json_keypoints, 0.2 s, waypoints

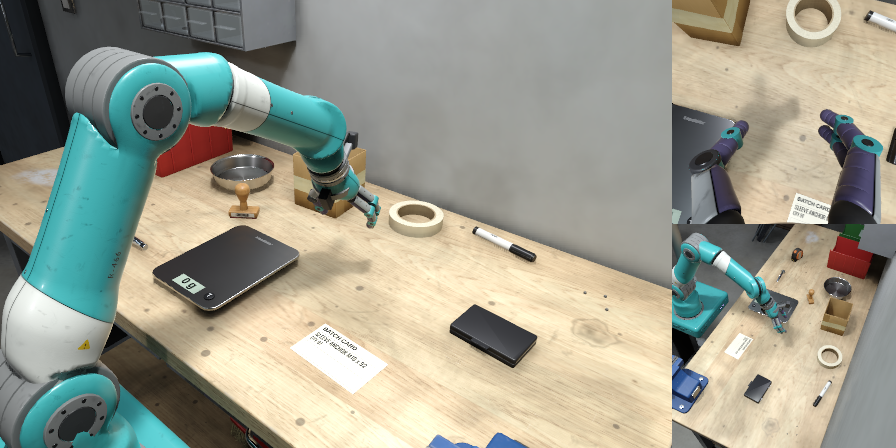R 567 29 126, 52 14 -85, 30 -95 2, 72, tips 0 -44 123, 10 43 123, -10 43 123. Camera -41 -447 560, 67 55 -51, 64 -77 1
{"arm": {"points": [505.0, 12.3, 227.3, 553.0, 73.3, 124.9, 580.5, -14.6, 126.9], "thumb": [0.0, -43.9, 122.6], "index": [9.7, 42.6, 122.9], "middle": [-9.7, 42.8, 123.4]}}

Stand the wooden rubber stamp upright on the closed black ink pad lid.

{"arm": {"points": [505.4, 62.3, 227.3, 551.5, 127.0, 126.2, 583.6, 40.3, 127.6], "thumb": [0.0, -43.7, 122.6], "index": [9.7, 42.9, 122.9], "middle": [-9.7, 42.4, 122.7]}}
